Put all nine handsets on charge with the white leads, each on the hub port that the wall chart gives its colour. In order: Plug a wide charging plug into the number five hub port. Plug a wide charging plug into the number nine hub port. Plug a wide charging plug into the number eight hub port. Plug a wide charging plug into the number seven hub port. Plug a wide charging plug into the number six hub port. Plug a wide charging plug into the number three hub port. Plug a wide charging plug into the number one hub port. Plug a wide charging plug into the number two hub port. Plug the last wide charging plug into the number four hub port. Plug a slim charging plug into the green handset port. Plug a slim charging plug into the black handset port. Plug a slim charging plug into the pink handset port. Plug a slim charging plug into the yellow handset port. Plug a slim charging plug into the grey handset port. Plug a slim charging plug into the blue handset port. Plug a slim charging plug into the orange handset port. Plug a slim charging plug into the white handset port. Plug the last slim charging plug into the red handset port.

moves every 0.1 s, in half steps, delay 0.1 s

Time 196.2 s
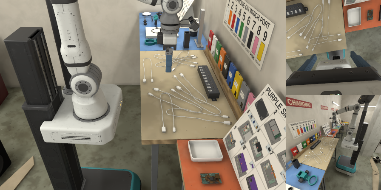C536 R524617463501600501492501400110e434535464

hold
B499500502
B497500508
B494500518
B492500530
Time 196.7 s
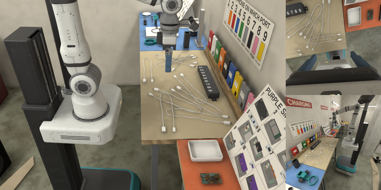C536 R523617464501600501493501400110e433535464

B489500541
R499500502 B486500553
R499500502 B483499563
B480499574
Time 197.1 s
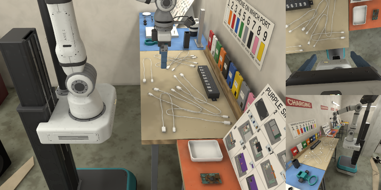C536 R518617472501600501501501400110e429535465

B478499584
B477499594
R497498501 B477499602
B476498609
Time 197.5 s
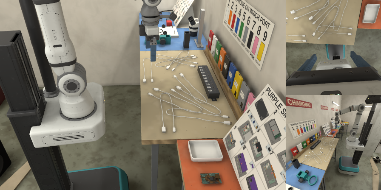C536 R505617487501600501517501402110e419535465

R500500500500498500500 B472495614
B473497616
B473498619
R504504511 B469493617
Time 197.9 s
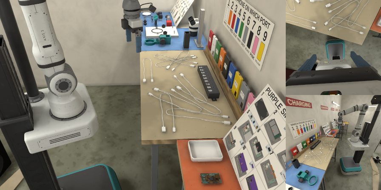C536 R486617507501600501542501409110e408535464

B469494610
B472499603
B470495602
R501500492 B468491593
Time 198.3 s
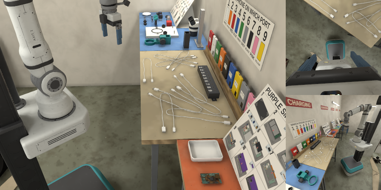C536 R459618525500600500565500424110e396535460

B474498581
B476498583
B477492572
R507494479 B480494565
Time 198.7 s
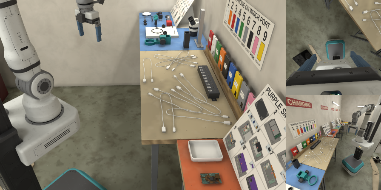C536 R433618529500600500581500441110e387535452

B484496559
B485493550
B488492541
R505498494 B492494535
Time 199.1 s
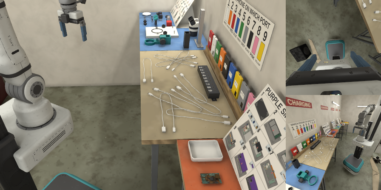C536 R415616527500600502589501455110e380535445

R497504512498502499500 B493493527
B496492516
R506496492
R500502504 B506493506
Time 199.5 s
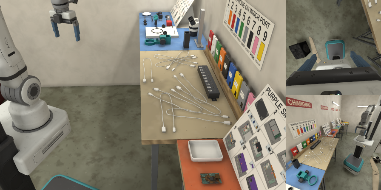C536 R409616527500600501591500459110e378535443

B513493511
B521493518
B528493528
B535494540
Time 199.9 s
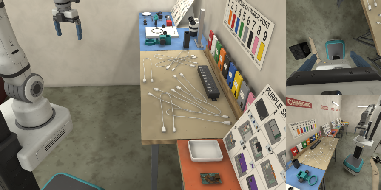C536 R412617532500600501591500459110e380535447

R499500502 B541496554
B547497565
B551499572
B554501578
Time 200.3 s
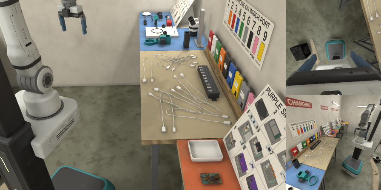C536 R412617553500600501594500465110e387535466

B556502579
B557503578
R499500502 B556505577
B553505573
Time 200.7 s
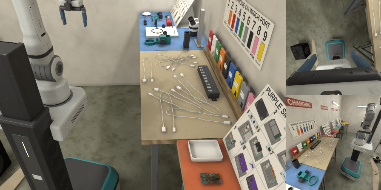C536 R407617575500600501597500476110e392535483

B549506566
B544508556
B539508548
B532509535
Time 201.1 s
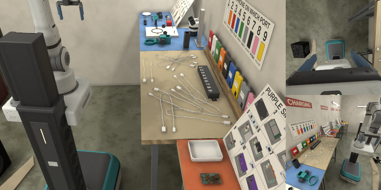C536 R396617598500600501600500492110e396535507

B525510523
B517510509
R503498497 B509511495
R503500499 B503511490
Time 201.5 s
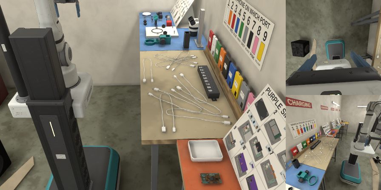C536 R391617606500600501600500498110e396535515

B501511486
B502511479
B503511471
B504511461
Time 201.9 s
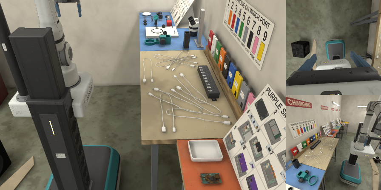C536 R394617607500600501600500496110e397535517

B506511452
R503500499 B508510442
R504500502 B510510430
B511510419
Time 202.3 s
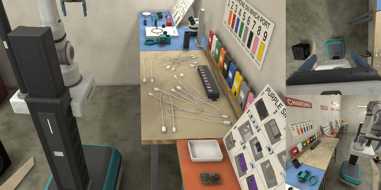C536 R402617610500600501599500489110e397535519

B513509408
B513509396
B513509387
R499500497 B514507381
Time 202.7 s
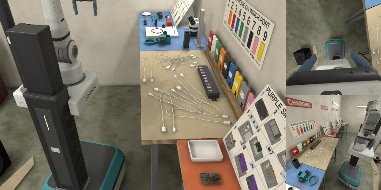C536 R417617613500600501596500474110e399535524

B516505377
R507502503499502502500 B515506372
B515506367
B518502369
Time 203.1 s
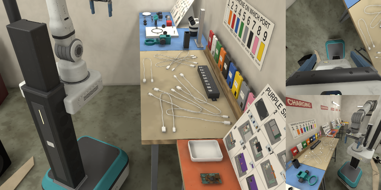C536 R440617612500600501588501452110e402535530

B519501368
R506502501 B515504369
B519499373
B521495380
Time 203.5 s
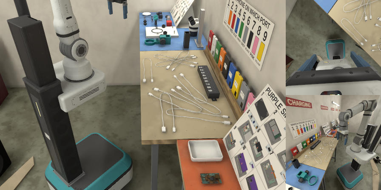C536 R469616602501600501569500427110e410535536

B517500383
B517499382
B520492396
B517495399
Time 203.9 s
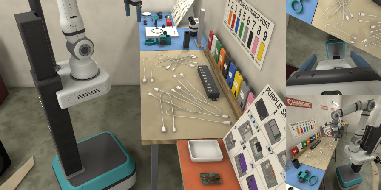C536 R490616589501600501550500413110e415535539

B515498401
B519491413
R517504492 B518491421
B513496430
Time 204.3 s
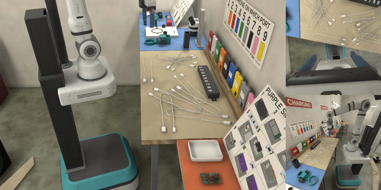C536 R509617571500600501528501404110e423535540

B512492436
B511489446
R510504491500498500500 B508491448
B507490450
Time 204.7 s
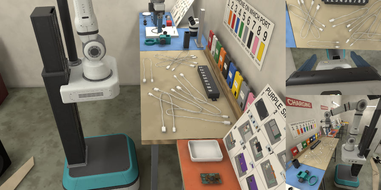C536 R518617557500600501510501401110e429535542

B508487464
B505488473
B503489478
B501488486
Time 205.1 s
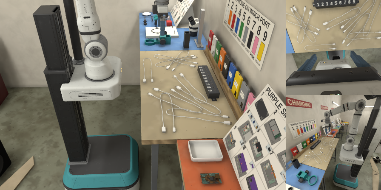C536 R521617550501600500503500400110e432535541

R503500499
hold
hold
hold
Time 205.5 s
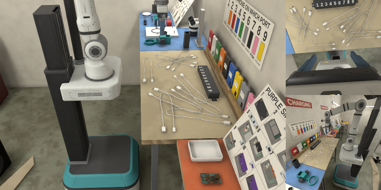C536 R521617550501600500502500400110e432535541

hold
hold
hold
hold
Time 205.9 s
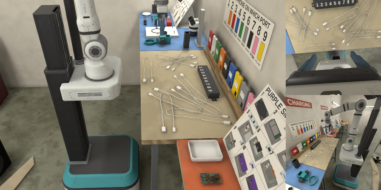C536 R521617550501600500502500400110e432535541

hold
B500500500
R500508500e500508500
R500522500e500522500
R500534500e500536500
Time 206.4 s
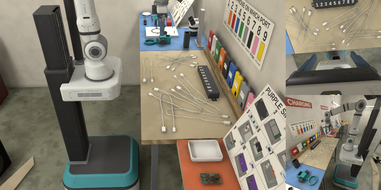C536 R522618550501600500502500400110e432535541

R500534500e500538500
R500524500e500526500
hold
hold
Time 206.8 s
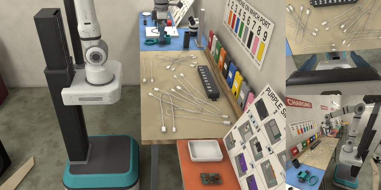C536 R522624550501600500502500400110e432542541

hold
hold
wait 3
Re497510501
R500498500
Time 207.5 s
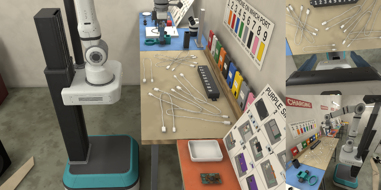C536 R522624550501600500502500400110e432542541

Re496518500
Re496520500
Re496524500
Re496524500
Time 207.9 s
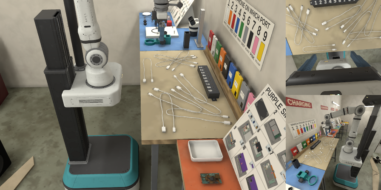C536 R522624550501600500502500400110e431546541

Re496528500
Re496532500
Re496534500
Re496536500
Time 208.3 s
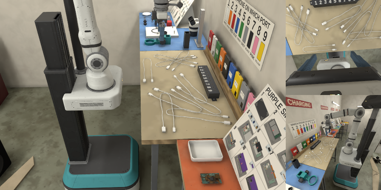C536 R522624550501600500502500400110e430551541

Re496536500
Re498538499
Re498540499
Re500542500
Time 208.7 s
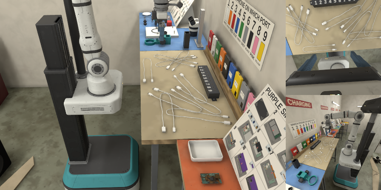C536 R521624550501600500502500400110e429559541

Re500542500
Re502542501
Re502542501
Re504542500
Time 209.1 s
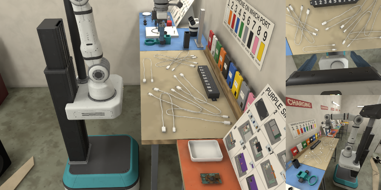C536 R521624550501600500502500400110e429568541

Re504542500
Re506542501
Re506542501
Re508542501
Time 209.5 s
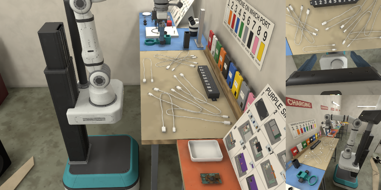C536 R521624550501600500502500400110e429577541

Re509542500
Re511542500
Re511542500
Re513542501
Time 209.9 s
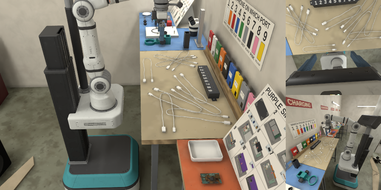C536 R521624550501600500502500400110e431586541

Re514542502
Re514542502
Re515542500
Re517542501
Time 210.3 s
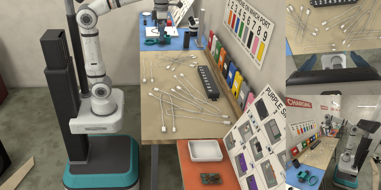C536 R521624550501600500503500400110e434595542

Re517540501
Re515534500
Re513528501
R502502501e513524501
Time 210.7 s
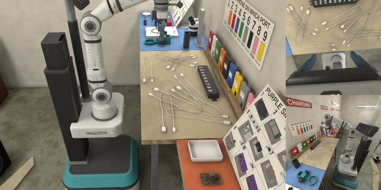C536 R521624550501600500503500400110e437604542

Re513522501
Re511518500
hold
Re504512500
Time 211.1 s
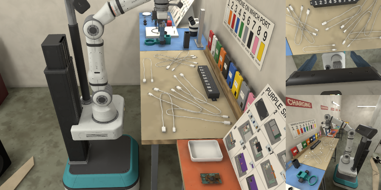C536 R522624550501600500503500400110e439609542

hold
hold
hold
hold
R511518490500504500460
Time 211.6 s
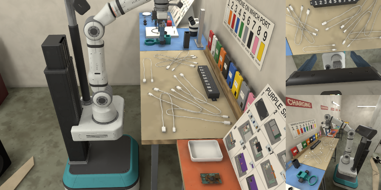C536 R522624550501600500503500400110e440610542

R525540478501508503460
R541564468500522509460
R549578463502538516460
R549582463503548523460
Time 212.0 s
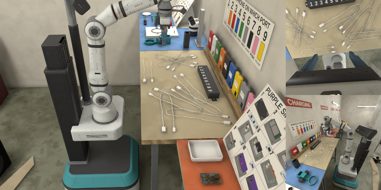C536 R526632546498600501495501400096e443610542

R546578466506550527460
R542576469510550531468
R539574471516548533500
R534572473519546535500
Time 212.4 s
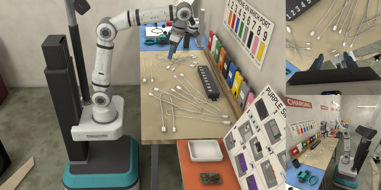C536 R537649539480597509459500409060e458612540

R530570476522546534500
R527570479527544532500
R525574483530540531500
R519580487526532525500
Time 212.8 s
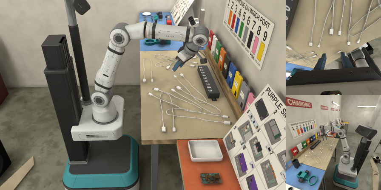C536 R544664534463586535431500428046e475617534

R515584491521524518500
R508570497514514508500
R503550499505506502500
R499524502
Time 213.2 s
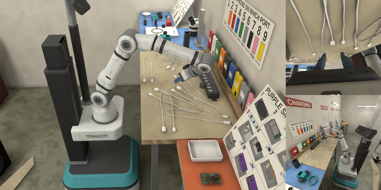C536 R547681532460573555419500442046e484622527

hold
R500500500
hold
R500500500500500500477
R500504500
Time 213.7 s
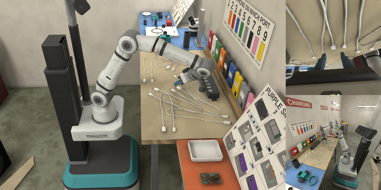C536 R547684532460573556418500442046e484622527

R498508499
R499512497
R499512497
R501512498500498500500
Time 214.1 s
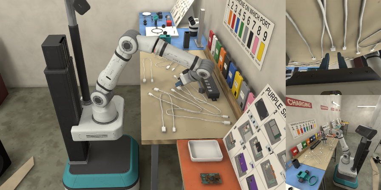C536 R547686531460573556418500442023e484622527

R499510497
R500510500
R500510500
R500512500
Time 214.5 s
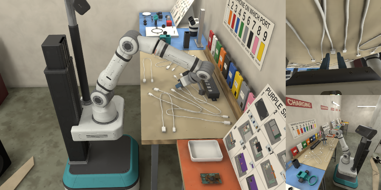C536 R547688531460573555419500441023e485623527

R498512499
R498512499
R500512500
R500500500
